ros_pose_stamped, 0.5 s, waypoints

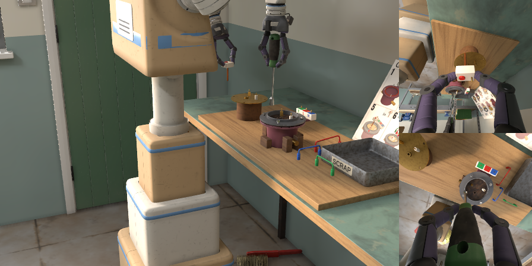R 331 -77 279, 0 1 -100, 36 -93 -1, 20, tips 0 -19 145, 0 18 146. L 332 270 218, 13 -47 -88, 97 26 0, 31, tips 0 24 146, 0 -23 146. Base. Camera -451 -1400 591, 35 87 -34, 93 -37 -1
right_pose: {position: {x: 0.3308, y: -0.0774, z: 0.2792}, orientation: {x: -0.983, y: -0.186, z: 0.001, w: 0.004}}
right_gripper: {position: 0.0204}
right_thumb: {thumb_x: 0.0000, thumb_y: -0.0187, thumb_z: 0.1450}
right_index: {index_x: 0.0000, index_y: 0.0183, index_z: 0.1456}
left_pose: {position: {x: 0.3318, y: 0.2700, z: 0.2185}, orientation: {x: 0.589, y: 0.769, z: -0.151, w: 0.198}}
left_gripper: {position: 0.0306}
left_thumb: {thumb_x: 0.0000, thumb_y: 0.0240, thumb_z: 0.1456}
left_index: {index_x: 0.0000, index_y: -0.0232, index_z: 0.1464}
base: {forward: 0.0000, left: 0.0000, turn_left: 0.000}

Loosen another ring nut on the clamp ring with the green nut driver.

right_pose: {position: {x: 0.3522, y: -0.0775, z: 0.2799}, orientation: {x: -0.936, y: 0.352, z: -0.002, w: 0.002}}
right_gripper: {position: 0.0056}
right_thumb: {thumb_x: 0.0000, thumb_y: 0.0051, thumb_z: 0.1336}
right_index: {index_x: 0.0000, index_y: -0.0155, index_z: 0.1279}
left_pose: {position: {x: 0.3314, y: 0.2697, z: 0.2192}, orientation: {x: 0.590, y: 0.769, z: -0.150, w: 0.197}}
left_gripper: {position: 0.0157}
left_thumb: {thumb_x: 0.0000, thumb_y: 0.0132, thumb_z: 0.1419}
left_index: {index_x: 0.0000, index_y: -0.0071, index_z: 0.1408}
base: {forward: 0.0004, left: -0.0003, turn_left: 0.000}
